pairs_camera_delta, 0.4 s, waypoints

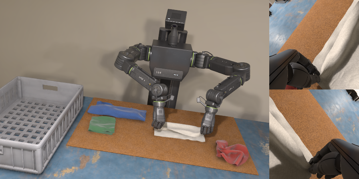R 129 199 1457, -14 77 63, 12 64 -76, 0, tips 11 39 105, 18 43 106, 2 40 107, -11 38 103, -23 40 92. L 366 225 1461, -1 78 62, 39 -57 72, 0, tips 12 -39 104, 17 -49 106, 3 -45 105, -11 -40 102, -23 -41 92. Base. Camera 807, 10 -90 -41

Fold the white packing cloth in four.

R: position x=-1 y=+4 z=-2 rotation rx=+0.3 ry=+0.3 rz=+0.5 thumb thumb_x=+5 thumb_y=+21 thumb_z=-10 index index_x=-2 index_y=-16 index_z=-7 middle middle_x=+2 middle_y=-7 middle_z=-4 ring ring_x=+0 ring_y=+0 ring_z=+0 | L: position x=-1 y=+4 z=-2 rotation rx=+0.1 ry=-0.1 rz=+0.0 thumb thumb_x=+3 thumb_y=-19 thumb_z=-9 index index_x=+0 index_y=+13 index_z=-5 middle middle_x=+1 middle_y=+6 middle_z=-3 ring ring_x=+0 ring_y=+0 ring_z=+0 little little_x=+0 little_y=+0 little_z=+1
